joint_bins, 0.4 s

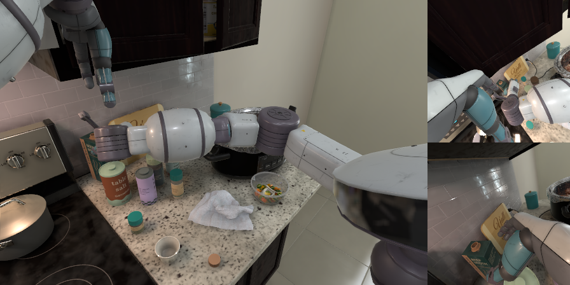R joints 126 3 -89 79 33 -92 153, 919 216 199, 69 39 -61, 50 -87 2, 90, tips 22 3 153, 30 113 155, 6 114 154. L joints 155 51 -77 103 -90 101 -128, 656 225 467, 0 0 -100, -100 0 0, 119, tips 21 14 152, 30 -130 154, 6 -130 154. Torso joints 367. Camera 136 278 620, 73 -45 -51, -52 -85 0

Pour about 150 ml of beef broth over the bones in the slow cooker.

126 126 127 123 126 131 127 179 128 131 128 128 125 128 128 125 128 128 128 128 128 128 128 128 255 128 128 128 128 128 128 128 128 128 128
